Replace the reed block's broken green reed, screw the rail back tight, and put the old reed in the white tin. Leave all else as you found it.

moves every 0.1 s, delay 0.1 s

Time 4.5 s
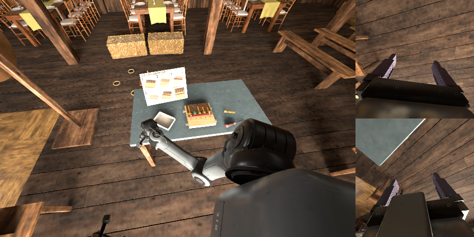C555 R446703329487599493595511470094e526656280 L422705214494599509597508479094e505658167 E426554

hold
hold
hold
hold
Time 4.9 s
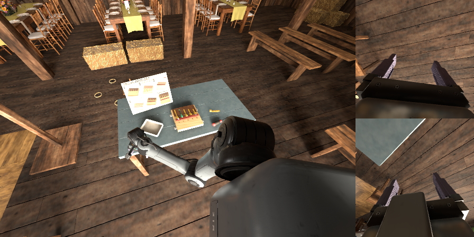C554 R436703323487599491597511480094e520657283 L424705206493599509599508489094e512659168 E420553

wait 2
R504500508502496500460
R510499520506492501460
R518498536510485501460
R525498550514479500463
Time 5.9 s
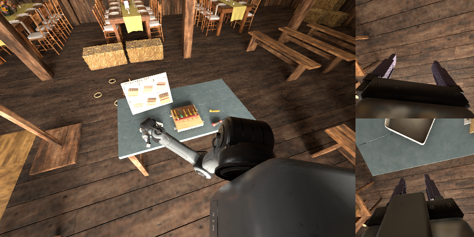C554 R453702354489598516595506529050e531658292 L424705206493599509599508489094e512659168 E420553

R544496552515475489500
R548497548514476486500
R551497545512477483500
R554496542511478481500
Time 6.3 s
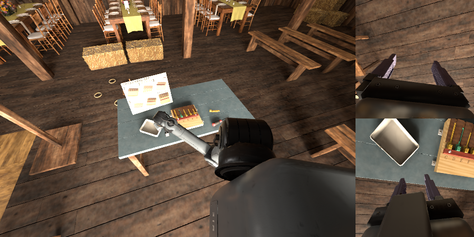C554 R473700376497594535576480561050e545656303 L424705206493599509599508489094e512659168 E420553

R557496538509479479500
R559496534507479477500
R561496530504480475500
R563496527502481473500
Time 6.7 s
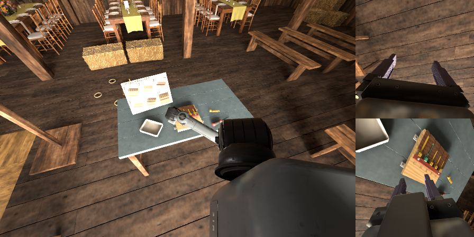C554 R498698393514587548541451577050e563649314 L424705206493599509599508489094e512659168 E420553

R564496522499482473500
R566495518497484472500
R567496513494485471500
R568495509491485470500
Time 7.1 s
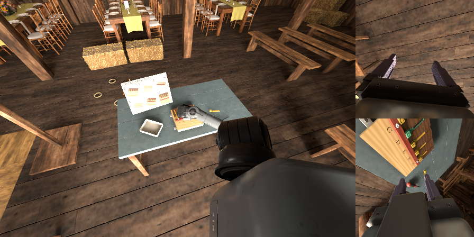C554 R527697402536577552495446584050e578639321 L424705206493599509599508489094e512659168 E420553

R568495504488487470500
R568495501486488471500
R566496499484490472500
R561496498484492474500
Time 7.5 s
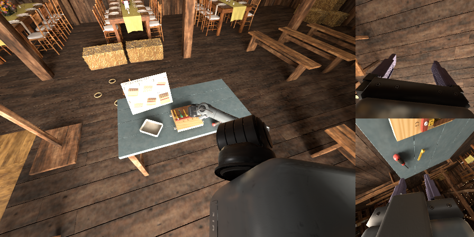C554 R558694403558566548458473587050e588630323 L424705206493599509599508489094e512659168 E420553

R544496498488494481500
R527497499492497489500
R512499499496499495500
R503500499
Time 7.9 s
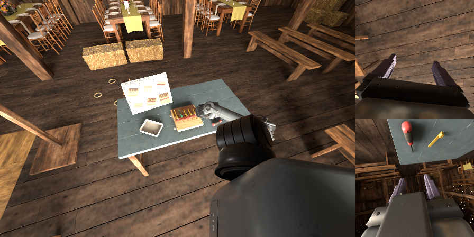C554 R575693403570558543448500586050e592626323 L424705206493599509599508489094e512659168 E420553

R500500500
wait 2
R499504500e498505501 L500503500e500504500
R499510500e498511501 L500510500e500510500
R500516500e499517500 L500516500e500517500
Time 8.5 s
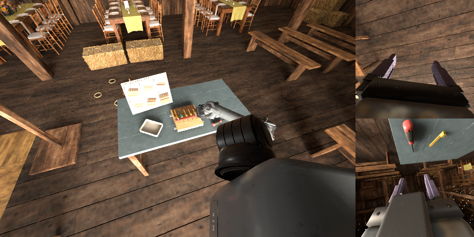C554 R575693403570557543448500585050e592626323 L424705206493599509599508489094e512659168 E420553

R501522500e500520501 L500521500e500520500
R500526500e499520502 L500526500e501521500
R500525500e499520502 L500526500e501520500
R500522500e500520500 L500522500e501520500
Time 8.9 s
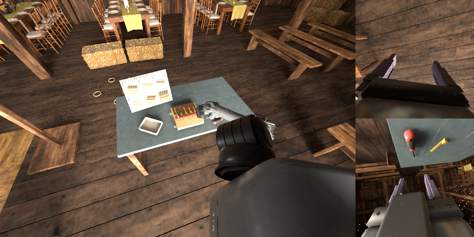C554 R575694403570557543448500586050e592626324 L424707206493599509599508489094e512659168 E420553

R500520500e500521499 L500519500e500520500
R500520499e500521499 L500519500e500520500
R500519500e500521499 L500520500e500520500
R500520500e500520500 L500520500e500520500
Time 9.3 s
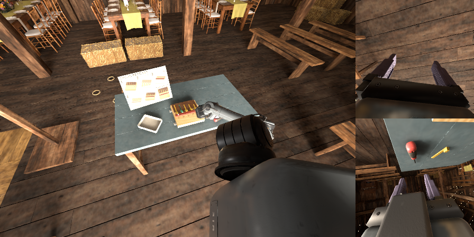C554 R575695403570557542448500586050e592626324 L424707206493599509599508489094e512659168 E420553

R500521500e500520500 L500521500e500520500
R500520500e500520500 L500520500e500520500
R500519500e500521500 L500519500e500520500
R500518500e500521499 L500518500e500520500
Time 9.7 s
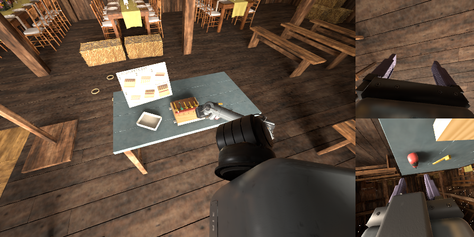C554 R575695403570557542448500586050e592626324 L424707206493599509599508489094e512659168 E420553

R500514500e501522497 L500514500e499520499
R500508500e501515497 L500508500e499514499
hold
hold
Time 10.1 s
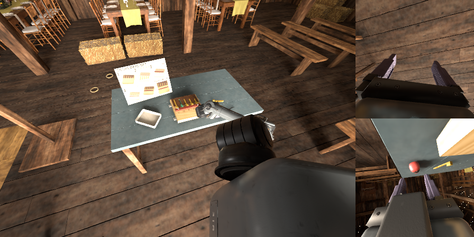C554 R575693403570557542448500586050e592626323 L424705206493599509599508489094e512659168 E420553

hold
hold
hold
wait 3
R503503501
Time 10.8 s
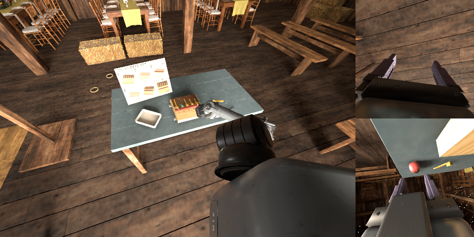C554 R575693403570557543448500586050e592626323 L424705206493599509599508489094e512659168 E420553

R506506504
R511510508
R516513510500501500500 L500500500
R518515511
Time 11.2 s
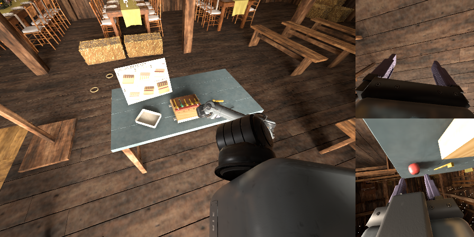C554 R578696405570557542448500586050e592624326 L424705206493599509599508489094e512659168 E420553

R517515511
R516513510
R513510508
R509507505
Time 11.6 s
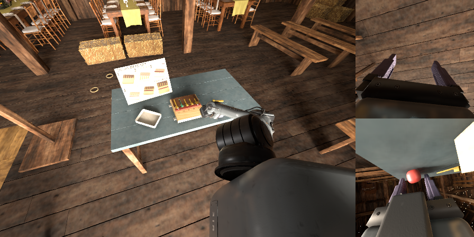C554 R585702409571557542449500586050e591620331 L424705206493599509599508489094e512659168 E420553

R505504503
R502502501
R500501500
hold
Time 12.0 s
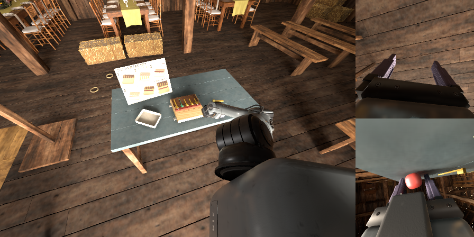C554 R588704411570557542449500586050e591619332 L424705206493599509599508489094e512659168 E420553

R500500500500500500460
R500500500500500500460
R500500500500500500460
hold
R500500500500500500463
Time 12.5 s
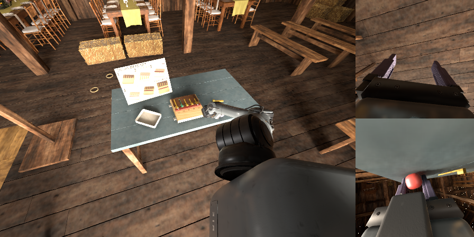C554 R588704411570557542449500586033e591619332 L424705206493599509599508489094e512659168 E420553

hold
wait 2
R500493500 L495496505500507503460
R498485500 L488492511500516506460
R490477501503499503500 L479485520499528512460
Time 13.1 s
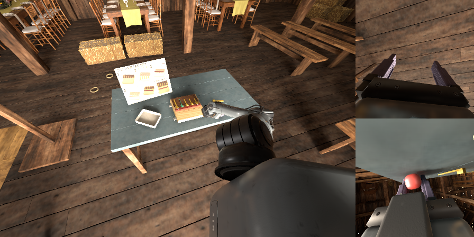C554 R588703411570557542449500586032e591619332 L423705207492599509598509485094e511659168 E420553

R478471502507498507500 L471478527497539517500
R459470504511496513500 L468474531494544520500
R443473505515495518500 L468473534493546521464
R435473505517495522500 L471471535492546521500
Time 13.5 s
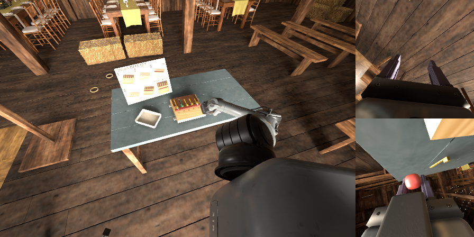C554 R578691412562561550447486583032e596617328 L412696218475596513572527436066e504658168 E420553

R434473504516495524500 L474470536490546521500
R433474502513495525500 L478470537488546523500e466491489
R432475499511494526500 L481470537487545523500e462488485
R432477494509494527500 L484470537486544524500
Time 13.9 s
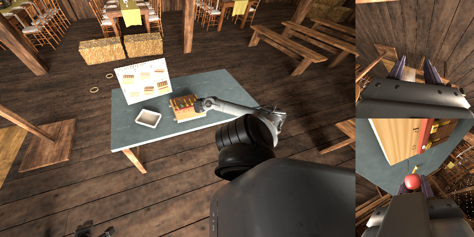C554 R549680413535564568453449572032e598613328 L400683234457587523502526404044e491655165 E420553

R433478490506494528500e499504498 L488470538485544524500
R433480486503495530500e496518489 L492471537484543525500
R433481481501495531500e493523486 L495471536483542526500
R433483477498494531500e489528484 L498473535482541527500
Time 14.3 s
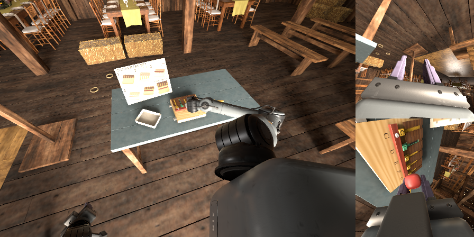C554 R519670409501565576475427563032e597616327 L395670250446576537437492423044e472646158 E420553

R434483474494494531500e484534482 L501474536482541528500
R436484469490494530500e478537481 L505476535482540529500
R437486464487493529500e476532485 L507477533481540530500
R440488460484493528500e478522493 L510479531481539531500
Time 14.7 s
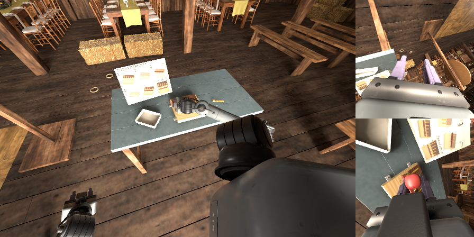C554 R490662397465563569505427569032e590630320 L395659266443564552419444481044e454632154 E420553

R442488456481492527500e479518497 L513481531481538531500e477470503
R446490451477492525500e477517499 L516484529481538532500
R449491447474491523500 L517487526481538533500
R452492443471491520500 L518489522482537533500
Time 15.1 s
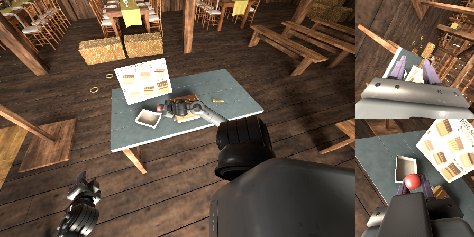C554 R465657378433559546521455587032e580639318 L400651279450556566461417541044e443617155 E420553

R456495441468490516500 L520492520482537533500
R460498438466489513500 L522494518483537534500
R465499435465489510500 L522497515484537535500
R471502432464488506500 L522500510484537535500
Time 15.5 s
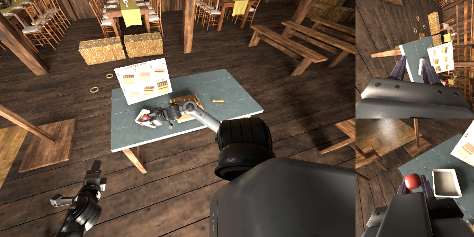C554 R445654353415552509514504599032e569645319 L409647288463553576534432564044e437604158 E420553

R475504430463486502500 L522503507485537535500
R478505432463486498500 L522505505486538534500
R481505436466487496500 L522507501486538534500
R487504452475489496500 L520508497488537533500e495467509
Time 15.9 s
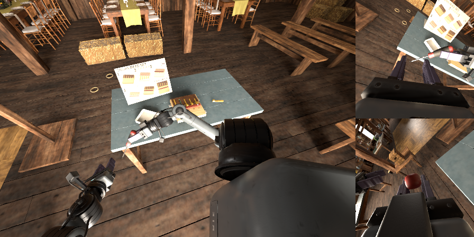C554 R434655323415541467496556583032e558649319 L419648292479556580591480537044e433591162 E420553

R492503469484492497500 L519509495490536530500
R496501486492496498500 L513507496492527522500
R499501496 L508504498495517513500
L504502499498509506500
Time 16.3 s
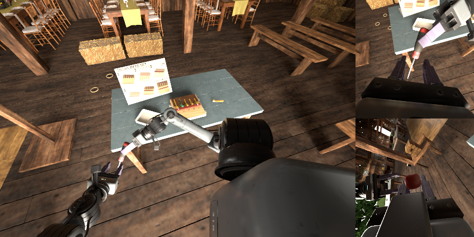C554 R430656308422534448490576564032e550650318 L426651290494562578596525488044e431579166 E420553

hold
hold
R500500500
L500500500
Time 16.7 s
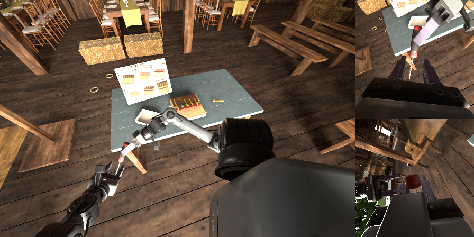C554 R430656308422534448490576564032e550650318 L427652290496564577593530480044e431577167 E420553

hold
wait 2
L500503504
L499507509
L498513514
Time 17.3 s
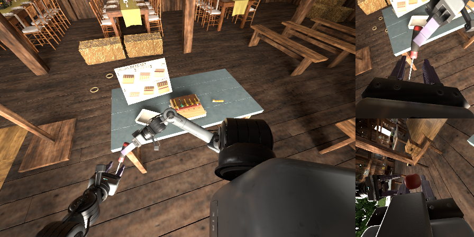C554 R430656308422534448490576564032e550650318 L427653291496564577593529480044e431578167 E420553

L498516518
L499516519
L499515518
L499513516
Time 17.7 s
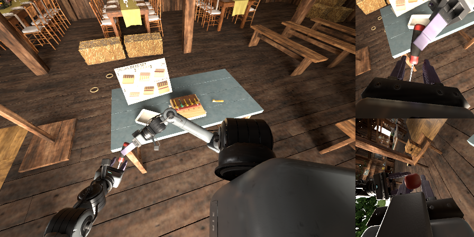C554 R430656308422534448490576564032e550650318 L426660298497564577593529480044e433583175 E420553

L499511513
L499508509
L499505505
L500502503
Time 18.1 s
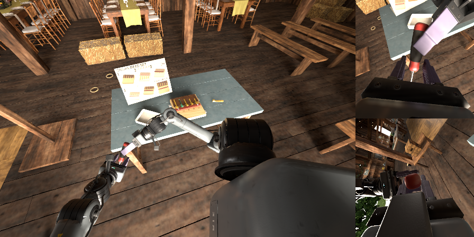C554 R430656308422534448490576564032e550650318 L426664304497564577593529480044e435587182 E420553

hold
L500500500
L500500499500500500460
L500500499500500499460
L500500500500500500460
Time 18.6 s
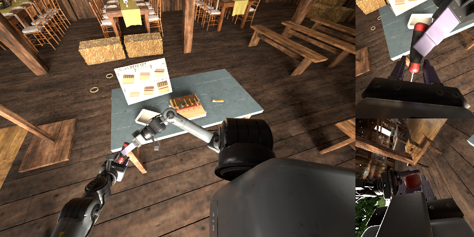C554 R430656308422534448490576564032e550650318 L426664304496564577593529480044e435587182 E420553

L500500500500500500460
L500500500500500500472
hold
hold
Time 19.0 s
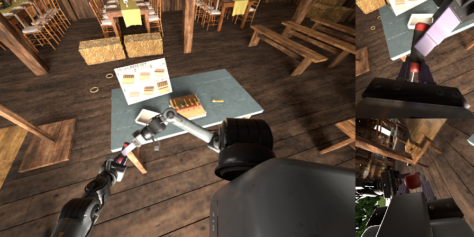C554 R430656308422534447490576564032e550650318 L426664304496564577594529480023e435587182 E420553

hold
hold
hold
R499499500500500500514
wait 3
R501501500
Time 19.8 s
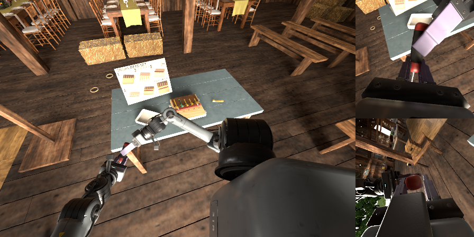C554 R430656308422534447490576564046e550650319 L426664304497564577594529480023e435587182 E420553

hold
hold
hold
R499501499500497498500
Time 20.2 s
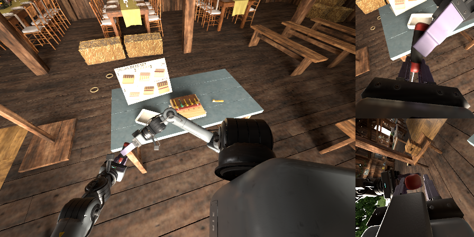C554 R430656308422534447490576564046e550650318 L426664304497564577594529480023e435587182 E420553

R498501498501493494500e489489523
R497501497502488490500e480476545
R497502496503482486500e469463558
R498504496503480483500e459456557
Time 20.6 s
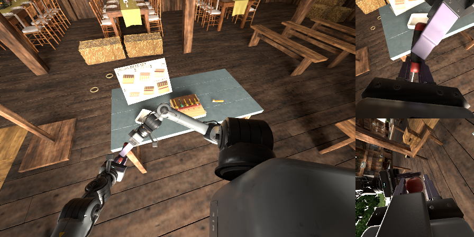C554 R429657306434543438490576564046e545645329 L426664304497564577594529480023e435587182 E420553

R498503498503481483500e455455546
R499502499502486487500e464464530
R500501500502491492460e477475517
R501501500501496496460
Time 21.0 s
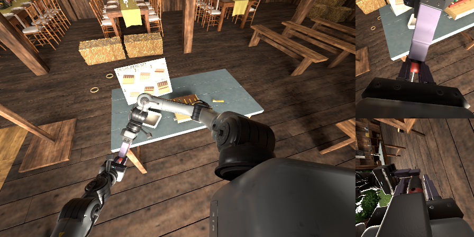C554 R428658306462557427491576564046e528627348 L426664304496564577594529480023e435587182 E420553

R501500500500499499460
hold
R500500499500500500460
R499500500500500500467
